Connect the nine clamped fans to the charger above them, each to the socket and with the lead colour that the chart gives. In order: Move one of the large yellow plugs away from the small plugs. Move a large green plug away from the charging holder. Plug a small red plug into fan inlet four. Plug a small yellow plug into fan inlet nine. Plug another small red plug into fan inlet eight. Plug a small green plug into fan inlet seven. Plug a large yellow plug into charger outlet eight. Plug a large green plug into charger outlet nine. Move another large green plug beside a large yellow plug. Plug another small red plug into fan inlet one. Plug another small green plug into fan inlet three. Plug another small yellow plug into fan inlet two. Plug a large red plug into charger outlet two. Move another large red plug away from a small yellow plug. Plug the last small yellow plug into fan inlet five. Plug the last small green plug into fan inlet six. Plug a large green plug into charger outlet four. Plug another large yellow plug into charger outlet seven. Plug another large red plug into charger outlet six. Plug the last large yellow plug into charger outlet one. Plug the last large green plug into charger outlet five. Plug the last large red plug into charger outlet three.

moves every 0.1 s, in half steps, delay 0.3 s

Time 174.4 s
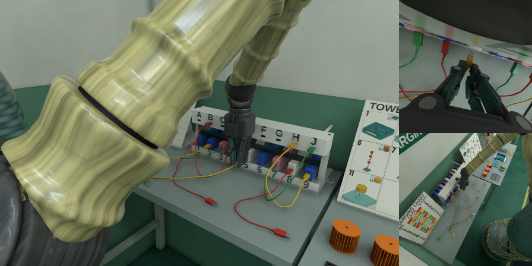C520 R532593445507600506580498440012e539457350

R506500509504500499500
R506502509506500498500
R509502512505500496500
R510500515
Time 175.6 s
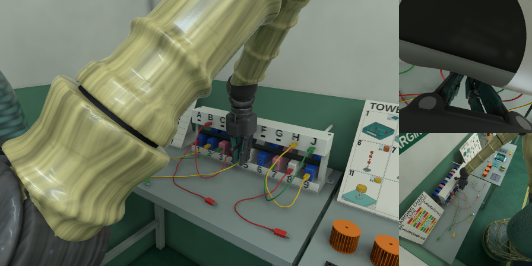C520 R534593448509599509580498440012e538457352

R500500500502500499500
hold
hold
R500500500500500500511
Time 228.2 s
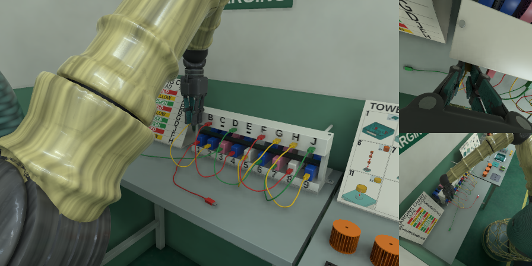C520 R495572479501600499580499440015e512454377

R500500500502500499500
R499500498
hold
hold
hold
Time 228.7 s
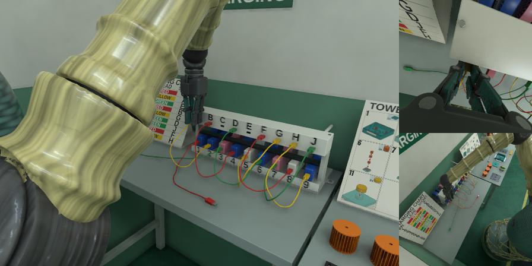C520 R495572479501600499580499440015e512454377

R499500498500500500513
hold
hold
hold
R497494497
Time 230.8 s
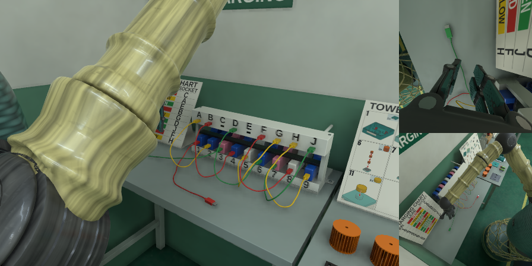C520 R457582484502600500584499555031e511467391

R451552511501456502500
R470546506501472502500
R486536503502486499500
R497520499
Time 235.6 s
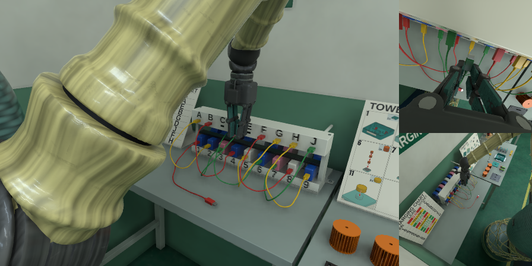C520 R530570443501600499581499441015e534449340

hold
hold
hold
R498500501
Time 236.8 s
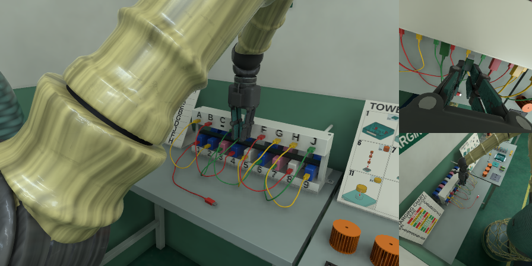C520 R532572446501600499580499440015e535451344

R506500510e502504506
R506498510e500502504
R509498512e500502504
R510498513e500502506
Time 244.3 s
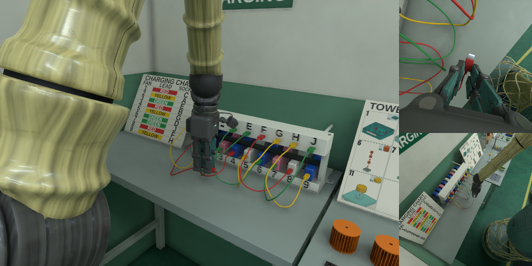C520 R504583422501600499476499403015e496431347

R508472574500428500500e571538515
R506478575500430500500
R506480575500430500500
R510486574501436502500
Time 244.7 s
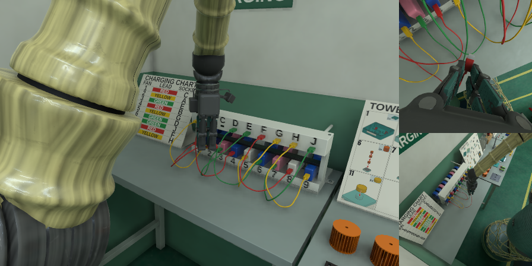C520 R506574433501600498522498403015e507435345

R515494569503446501500e548546535
R519506559502464499500e536540537
R520516546502480499500
R515514533
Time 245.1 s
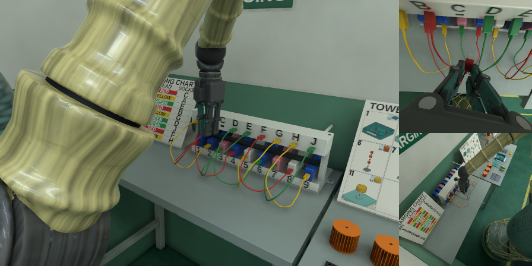C520 R508569449501600498568498426015e520444351

R512510519
hold
R500500500500500500500
hold
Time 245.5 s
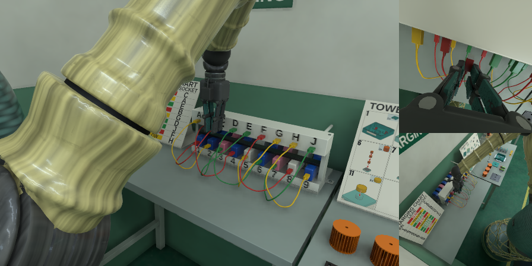C520 R512571460501600499580498440015e526451358

hold
hold
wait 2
R501500504
R503498507
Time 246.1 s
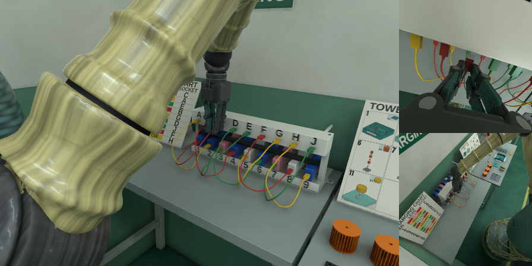C520 R513572461501600499580499440015e526452359

R504498509
R504498509
R506500509
R506500510
R508500510
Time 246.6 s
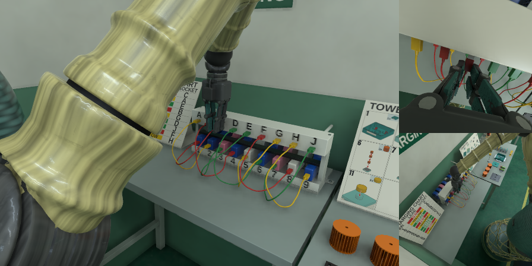C520 R513572462501600499580499440015e526452360

R510500513
R510500515
R513500516
R510500513
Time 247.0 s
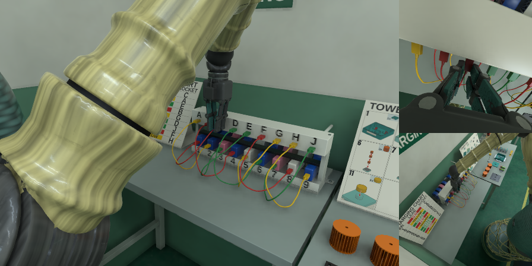C520 R514572463501600498580498440015e526453361

R500500500
hold
hold
R501500502
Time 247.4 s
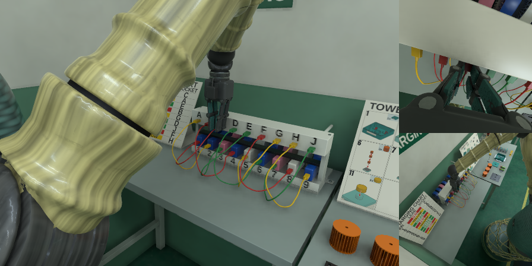C520 R515572464500600498580498440015e527454362

hold
R501500502500500500500
R500500500
R499500498
hold
R497500499
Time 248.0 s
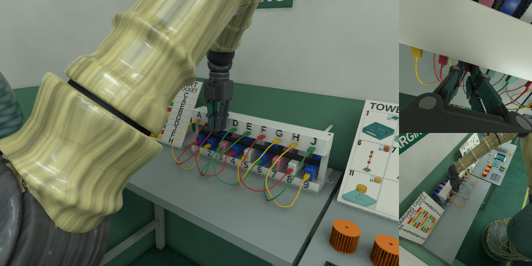C520 R515572464501600499580499440015e526453362

hold
hold
R497500499500500500513
hold
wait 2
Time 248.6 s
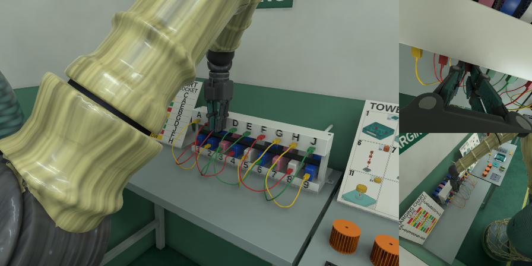C520 R515572464501600499580499440015e526453361

R499496496
R495488493
R490472487
R487456477500500500503
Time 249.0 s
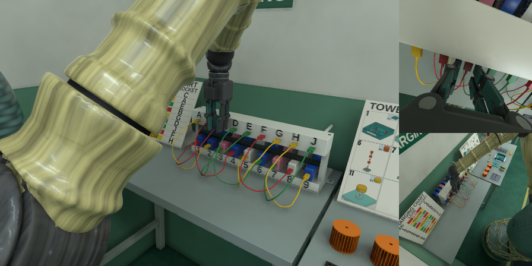C520 R515572464501600499580499440028e526453361

R486440465500500500511e495470450
R485428452e496466435
R485422441500502500524e495464422
R483422431e495464416
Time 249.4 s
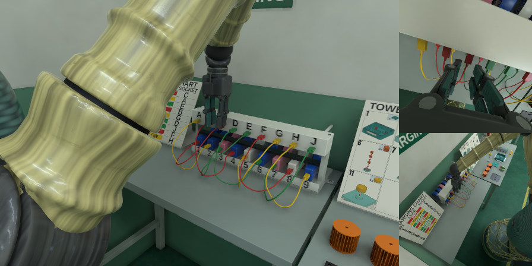C520 R513565460501600499580499440035e524448354

R480426428498500501540e492466415
R477434427498500501534e491470418
R479446437498500501537e493478429
R486462454e495486448
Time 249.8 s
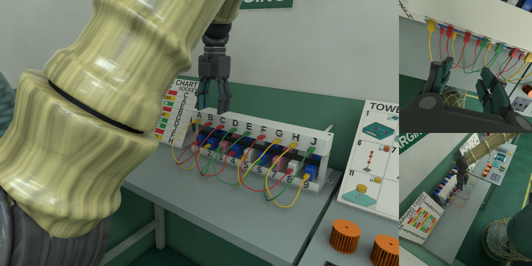C520 R510550449501600500580499440064e523442341

R492480475e498494473
R496494491
R499498498
hold
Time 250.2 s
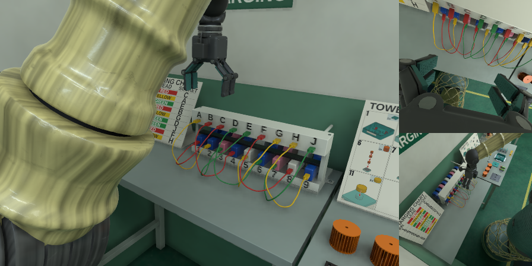C520 R506538436501600500580499440112e521437325

hold
hold
hold
hold
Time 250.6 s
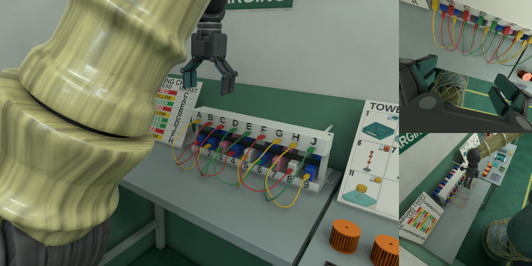C520 R505538434501600499580499440112e521436324

hold
hold
hold
hold
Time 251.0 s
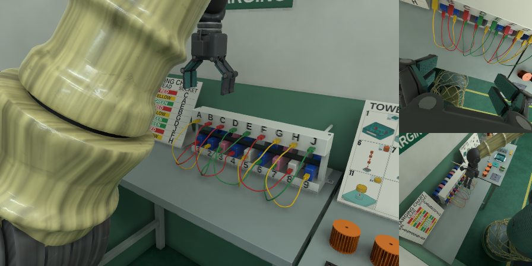C520 R505538434501600499580499440112e521436324

hold
hold
hold
hold
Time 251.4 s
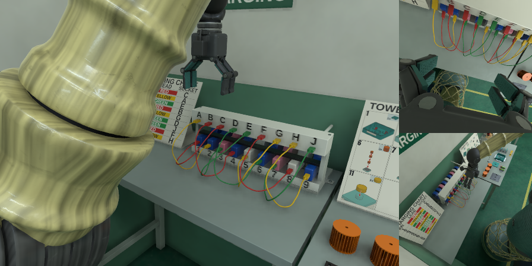C520 R505538435501600499580499440112e522436324

done
